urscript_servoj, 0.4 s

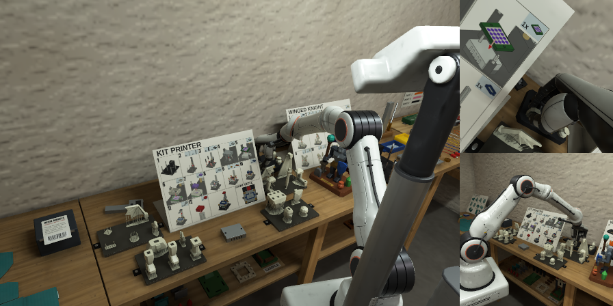R joints 2 37 84 31 31 -63, 804 58 62, 5 3 -100, 92 40 6, 6, tips 21 52 176, 33 80 178, 9 81 177, -14 61 79, -31 59 72. Torso joints 441. Base. Camera -382 518 853, 83 -22 -51, -22 -97 6
servoj([0.0366, 0.6399, 1.4661, 0.5339, 0.5488, -1.1011])
rq_move(243)
set_thumb([0.021, 0.052, 0.176])
set_index([0.033, 0.080, 0.178])
set_middle([0.009, 0.081, 0.177])
set_ring([-0.014, 0.061, 0.079])
set_little([-0.031, 0.059, 0.072])
set_torso([0.441])
set_base([0.000, 0.000, 0.0000])

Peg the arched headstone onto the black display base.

servoj([0.0362, 0.6444, 1.4694, 0.5463, 0.5421, -1.1088])
rq_move(255)
set_thumb([0.022, 0.071, 0.169])
set_index([0.031, 0.069, 0.174])
set_middle([0.008, 0.071, 0.173])
set_ring([-0.015, 0.061, 0.079])
set_little([-0.030, 0.059, 0.072])
set_base([0.000, 0.000, -0.0001])
